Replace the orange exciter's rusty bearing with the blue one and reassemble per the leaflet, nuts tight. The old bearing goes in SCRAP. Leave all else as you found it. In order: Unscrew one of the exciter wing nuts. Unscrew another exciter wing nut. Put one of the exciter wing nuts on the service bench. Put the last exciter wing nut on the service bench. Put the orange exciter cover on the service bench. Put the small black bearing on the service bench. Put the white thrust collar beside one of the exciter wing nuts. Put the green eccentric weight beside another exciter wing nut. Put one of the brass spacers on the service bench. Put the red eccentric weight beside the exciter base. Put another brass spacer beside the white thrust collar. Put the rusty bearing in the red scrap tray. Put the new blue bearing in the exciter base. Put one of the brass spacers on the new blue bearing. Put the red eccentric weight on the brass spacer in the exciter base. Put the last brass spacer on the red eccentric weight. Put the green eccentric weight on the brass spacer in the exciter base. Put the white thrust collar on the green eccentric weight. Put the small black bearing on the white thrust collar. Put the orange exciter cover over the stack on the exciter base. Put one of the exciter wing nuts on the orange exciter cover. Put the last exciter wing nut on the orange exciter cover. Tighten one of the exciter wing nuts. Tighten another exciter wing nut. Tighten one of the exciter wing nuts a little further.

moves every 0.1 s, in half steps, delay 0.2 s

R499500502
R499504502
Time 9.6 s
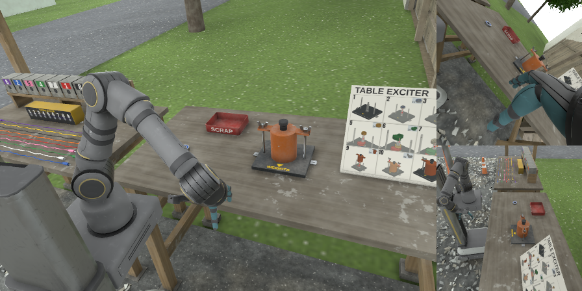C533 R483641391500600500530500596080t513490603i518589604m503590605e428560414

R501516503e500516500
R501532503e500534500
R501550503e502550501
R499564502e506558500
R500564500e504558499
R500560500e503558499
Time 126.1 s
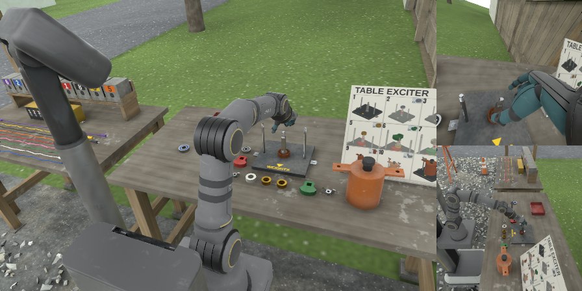C533 R541640486478589539587501549041t513502605i513576605m505536562e490583387

R502594501
R501596498
R501588498
R501576498
R500560500
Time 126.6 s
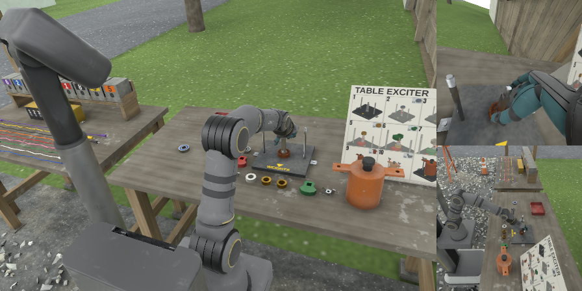C533 R542657488478589539587500549041t513502605i513576605m505536562e494586393

R500546500
R500528500
hold
hold
hold
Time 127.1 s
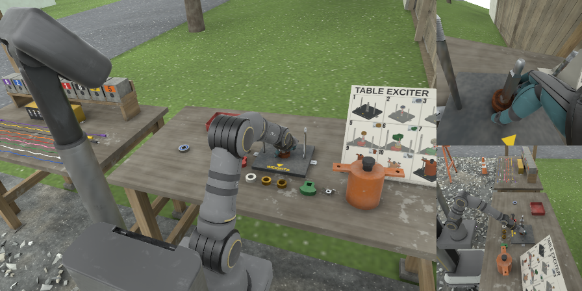C533 R542669488478589540587500549041t513502605i513576605m505536562e496588397

hold
R501498503
Rt499502500i500497500
Rt499504500i500495500
Rt500504500i500495500
R502500501t500504500i500495500
Rt500503500i500495500
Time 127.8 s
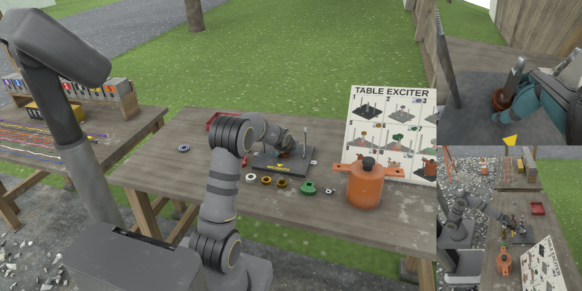C533 R542669488478589540587500548035t512506605i513571605m505536562e496589397

Rt500503500i500495500
Rt500503500i500495500
Rt500504500i500495500
Rt500504500i500501500
Ri500496500
Rt501510499i501488498m500500498
Rt501517498i502481496m500500497
Rt501519497i502481496
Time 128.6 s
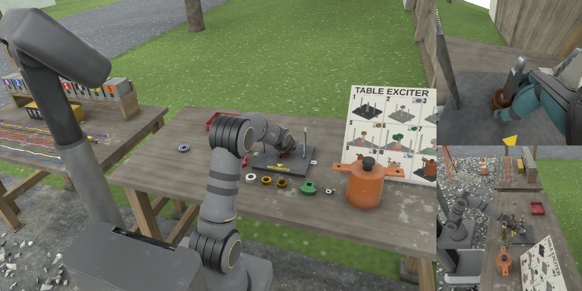C533 R542670488478589540587500548028t512510605i513566606m505536562e497589397

Rt501520496i502480495m500500497
R500496500
R500488500m500500497
R500474500
R500454500
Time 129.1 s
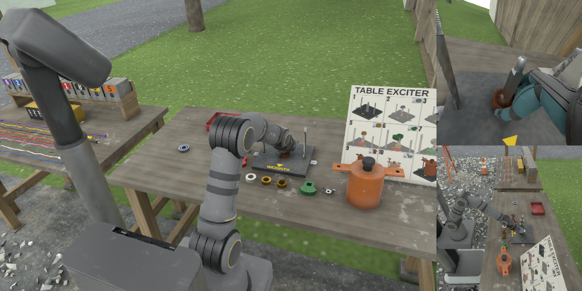C533 R542670489478589540587500548026t512511604i512564605m506537558e497589397

R500438500m500500497
R501422498
R501412498
R500404500
R502404501m500501499
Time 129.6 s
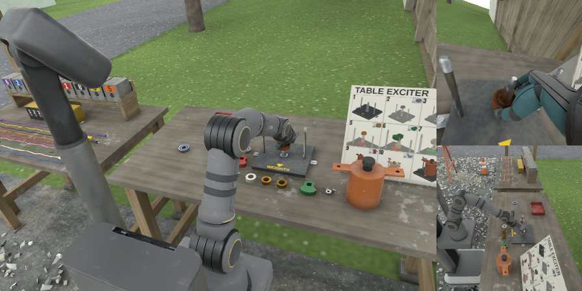C533 R542659489478589540587500548026t512511604i512564605m506537554e494587394

R505408508500498500500
R508418520500496500500
R502442546500492500500
R490466573500488500500
R467492596500484500500
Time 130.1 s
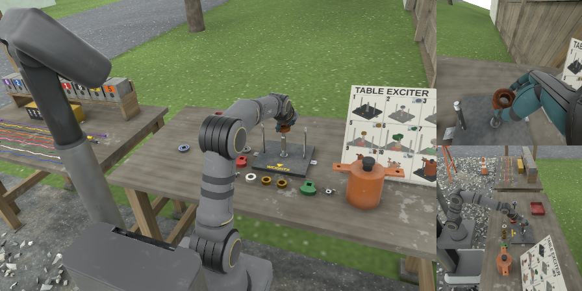C533 R543640491477589539587500550027t512511604i512564605m506538553e492585392

R444512607500482500500
R424526609500482500500
R413534604500482500500
R406538600502480501500
R400544593502480501500
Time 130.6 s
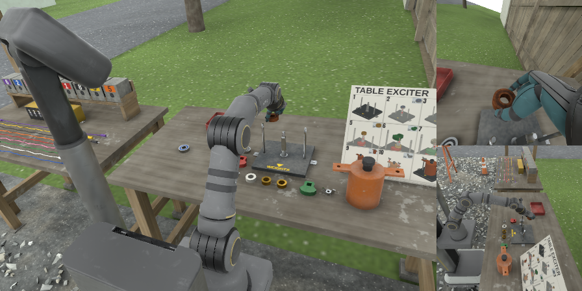C533 R534641510473589536581501559027t512511604i512564605m506538553e495591403

R397546588502480501500
R394550580502480501500
R395550572502480501500
R399550561502482501500
R415542546500486500500
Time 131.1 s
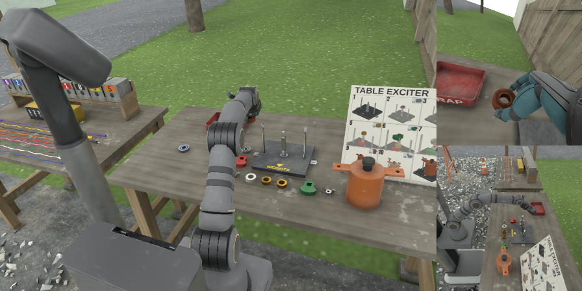C533 R510651530468589531570501571027t512511604i512564605m506538553e491605419

R435532532500490500500
R462516516
R483506506
hold
hold
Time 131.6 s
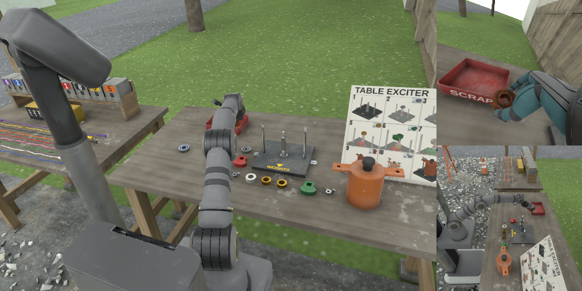C533 R498658537466589529565501576027t512511604i512564605m506538553e487611424

hold
B504502500
B515507500
B529514499
B539520499
B541521499
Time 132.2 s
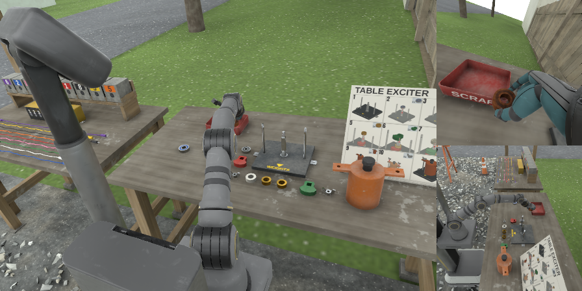C533 R497657538466589529565500576027t512511604i512564605m506538553e487611426

B535517500
B521510500
hold
hold
hold
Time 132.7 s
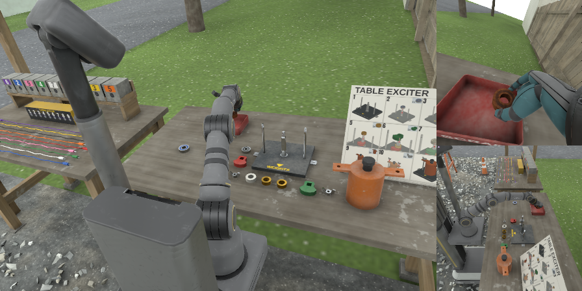C533 R497658560466589529565501576027t512511604i512564605m506538553e487611446

hold
hold
hold
R502514505
R502532511
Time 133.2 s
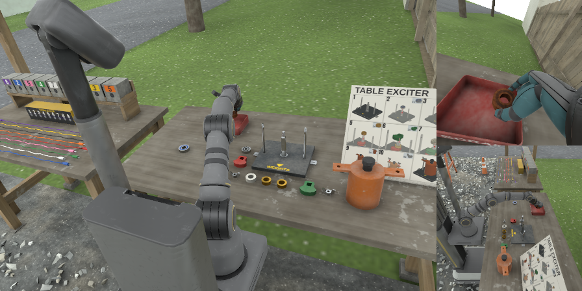C533 R497658559466589529566501576027t512511604i512564605m506538553e487611446

R502550511502500501500
R502558507
R502558501
R503552499
R503542499
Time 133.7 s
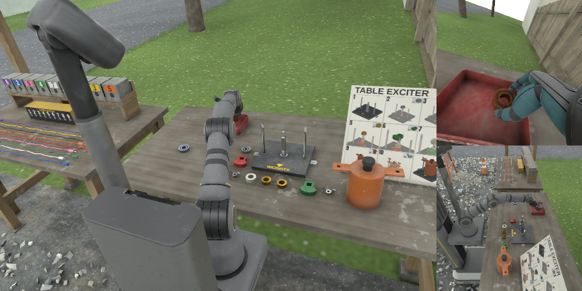C533 R497666560465589530565500576027t512511604i512564605m506538553e487615448

R503532499
R501520498
hold
hold
hold
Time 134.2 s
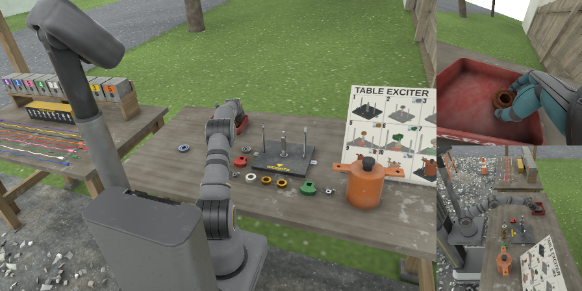C533 R498673560465589530565500576027t512511604i512564605m506538553e487617449

R500502500t500510499i502490498
Rt500499500i500499500
Ri500501500
Rt500498500i500501500
Rt500498500i500502500
Rt500497500i500503500
Rt500494500i500507500m500499503
Rt500494500i500508500m500499506
Ri501508500m500499506
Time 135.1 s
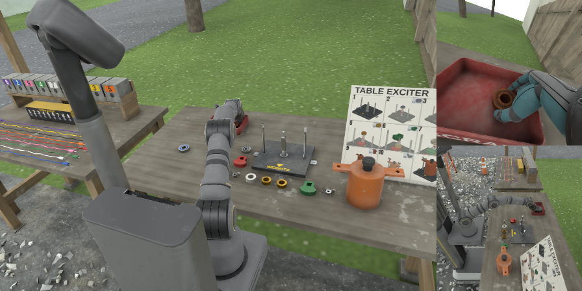C533 R497674560465589530565500576031t513509604i512567605m506538553e487617449

Rm500500505
R503488499i500503500m500500504
R501464498t499498500i500499500
R500438500t499500500i500497500
R496422499500502500500t500502500i500497500
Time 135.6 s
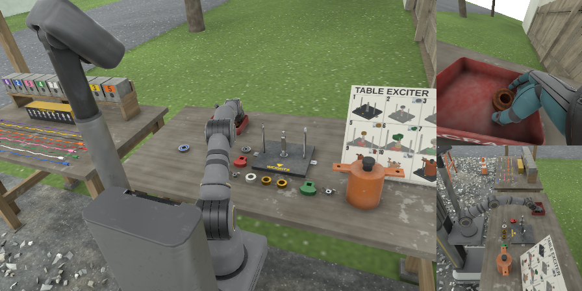C533 R497674560465589530565500576040t513503604i513576605m506536561e487617449

R483426494500504500500t501503500
R458440487500510500500
R425460479500514500500t500502500
R396474470500518500500
R376488465500522500500
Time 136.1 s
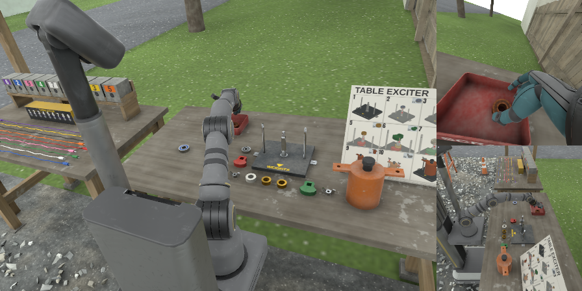C533 R495661560466589531567500574037t513505604i513573605m505536562e485612447

R365496461500524500500
R361506460500524500500
R361512460500524500500
R365518461500524500500
R369524463498524499500
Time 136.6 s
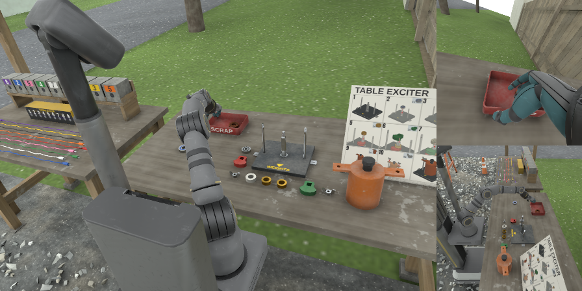C533 R471658553471589535577500563036t513506604i513573605m505536562e467605441

R385524466498522499500
R410522473500516500500
R440516482500510500500
R469510491500506500500
hold
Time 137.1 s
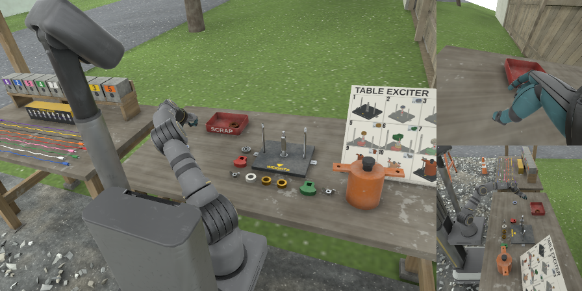C533 R445662546477589539586500551036t513506604i513573605m505536562e450609437

hold
hold
B499499500
B491496500
B478489500
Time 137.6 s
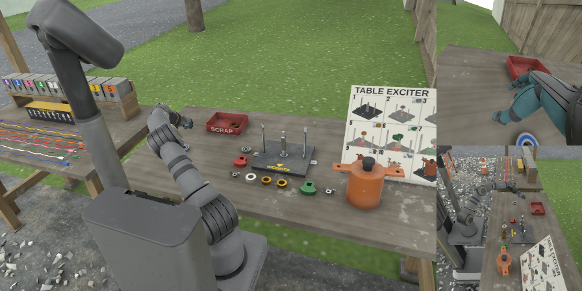C533 R441664545478589540588500548036t513506604i513573605m505536562e448610436

B465482501
B459479501
B462481501
B473487500
B488494500
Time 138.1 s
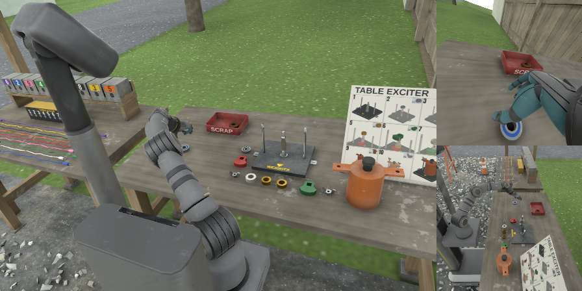C533 R442664531478589540587500549036t513506604i513573605m505536562e448610422

hold
hold
hold
hold
hold
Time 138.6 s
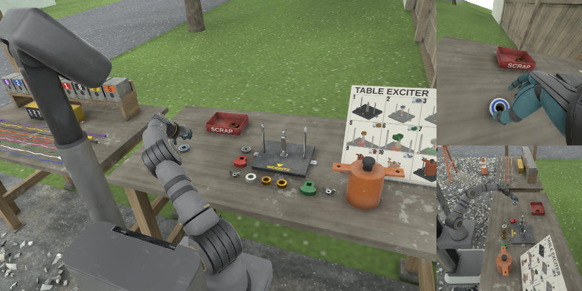C533 R442664524478589540587500548036t513506604i513573605m505536562e448610415

hold
R502518501t500497500i500503500
R502536501
R499548502
R499544502
R500538500
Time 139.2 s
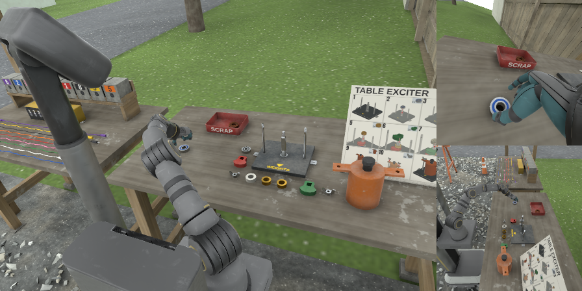C533 R441666524478589540587500549039t513504604i513575605m505536562e448611415

R502530501
hold
R502510501
R503502499
hold
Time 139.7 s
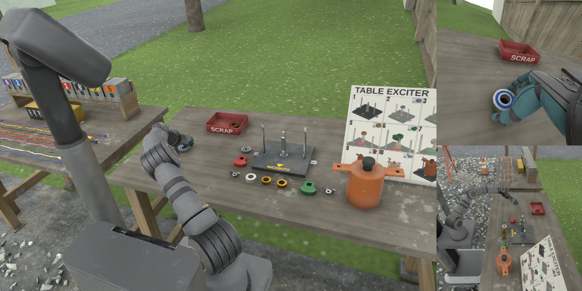C533 R441674524478589540587500549040t513503604i513576605m505536562e447614416

Rt500504500i500497500
Rt500506500i500494500
Rt500506500
Rt500504500i500494500
Rt500504500i500495500
Rt500504500i500495500
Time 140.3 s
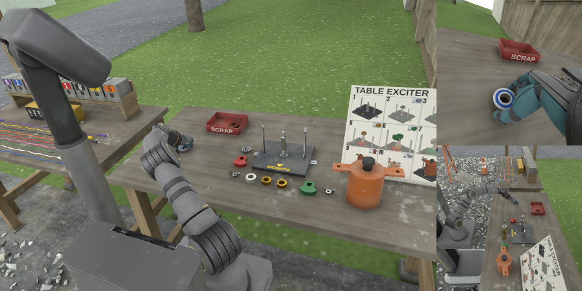C533 R441674524478589540587500549033t513508604i513571605m505536562e447614416

Rt500504500i500495500
Rt500502500i500497500
Rt501509499i501490499m500500498
Rt501517498i501483497m500500497
Rt502519497i502482496
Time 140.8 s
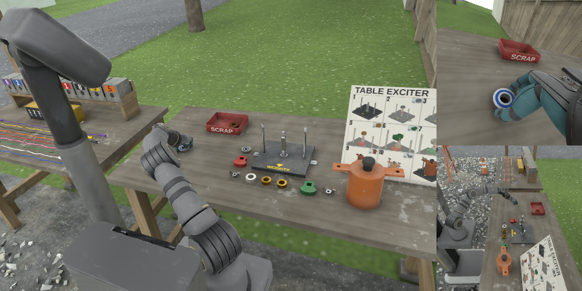C533 R441674524478589540587500549028t512511604i513566605m505536562e447614416

Rt501521497i502480496m500500497
R502496501t501521496
R502478501m500500497
R506458502
R521434508
